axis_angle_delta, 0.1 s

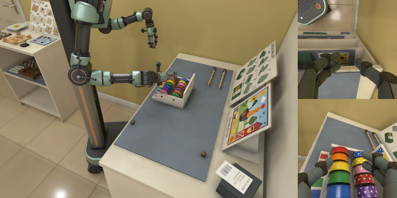R 439 -154 119, 61 66 -44, 79 -47 39, 55, tips 0 -36 145, 12 36 146, -12 37 147. L 394 275 118, 22 -3 -98, 51 86 8, 26, tips 0 22 146, 12 -21 147, -12 -21 147. Base. Camera 246 -1112 782, 6 75 -66, 100 -8 0

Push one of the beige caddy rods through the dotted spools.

right position: 0.0 -0.6 1.0; rotation: -0.82 -0.17 -0.55 1.0; thumb: 0.0 0.0 0.0; index: 0.0 0.0 0.0; middle: 0.0 -0.1 0.0
left position: 0.0 0.0 0.0; gripper: 2.6; thumb: 0.0 0.0 0.0; index: 0.0 0.0 0.0; middle: 0.0 0.0 0.0
base: 0.0 0.0 0.0
